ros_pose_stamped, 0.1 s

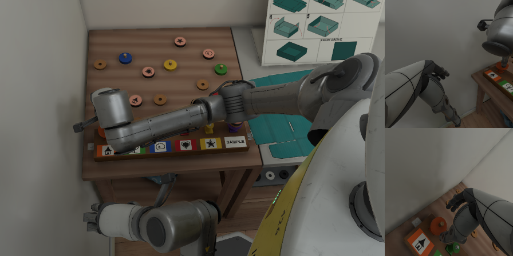R 612 -161 872, 0 0 -100, 79 -62 0, 65, tips 12 11 134, 26 91 135, 7 93 136, -11 43 68. L 410 47 926, 19 -29 -94, -86 -51 -2, 104, tips 9 10 133, 25 -112 135, 6 -113 135, -11 -113 131. Base. Camera 202 209 1718, 19 -48 -86, -88 -47 7
right_pose: {position: {x: 0.6123, y: -0.1608, z: 0.8715}, orientation: {x: 0.900, y: 0.436, z: 0.000, w: 0.001}}
right_gripper: {position: 0.0650}
right_thumb: {thumb_x: 0.0120, thumb_y: 0.0106, thumb_z: 0.1339}
right_index: {index_x: 0.0261, index_y: 0.0908, index_z: 0.1354}
right_middle: {middle_x: 0.0065, middle_y: 0.0928, middle_z: 0.1358}
right_ring: {ring_x: -0.0106, ring_y: 0.0434, ring_z: 0.0683}
left_pose: {position: {x: 0.4098, y: 0.0473, z: 0.9261}, orientation: {x: 0.855, y: -0.488, z: 0.158, w: 0.080}}
left_gripper: {position: 0.1037}
left_thumb: {thumb_x: 0.0088, thumb_y: 0.0099, thumb_z: 0.1331}
left_index: {index_x: 0.0249, index_y: -0.1124, index_z: 0.1349}
left_middle: {middle_x: 0.0065, middle_y: -0.1126, middle_z: 0.1353}
left_ring: {ring_x: -0.0114, ring_y: -0.1133, ring_z: 0.1313}
base: {forward: 0.0000, left: 0.0000, turn_left: 0.000}

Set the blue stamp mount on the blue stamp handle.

right_pose: {position: {x: 0.6332, y: -0.2031, z: 0.8736}, orientation: {x: 0.884, y: 0.468, z: 0.000, w: 0.000}}
right_gripper: {position: 0.0689}
right_thumb: {thumb_x: 0.0120, thumb_y: 0.0086, thumb_z: 0.1340}
right_index: {index_x: 0.0255, index_y: 0.0930, index_z: 0.1354}
right_middle: {middle_x: 0.0065, middle_y: 0.0938, middle_z: 0.1358}
right_ring: {ring_x: -0.0106, ring_y: 0.0437, ring_z: 0.0705}
left_pose: {position: {x: 0.4097, y: 0.0469, z: 0.9262}, orientation: {x: 0.855, y: -0.488, z: 0.158, w: 0.080}}
